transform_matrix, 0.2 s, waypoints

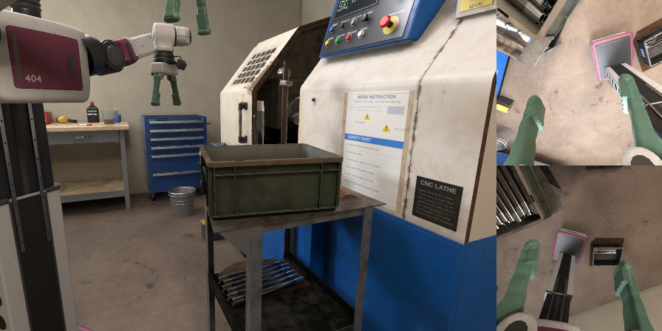R 527 3 1301, 0 0 -100, 0 -100 0, 100. L 242 295 1145, 0 0 -100, 0 -100 0, 100. Camera 879 -545 1151, -37 90 -21, 93 38 1
right matrix: 1.000 0.000 0.000 0.527 0.000 -1.000 0.000 0.003 0.000 0.000 -1.000 1.301; gripper: 0.100
left matrix: 1.000 0.001 0.000 0.242 0.001 -1.000 0.000 0.295 0.000 0.000 -1.000 1.145; gripper: 0.100

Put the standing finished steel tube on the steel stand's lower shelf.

stay
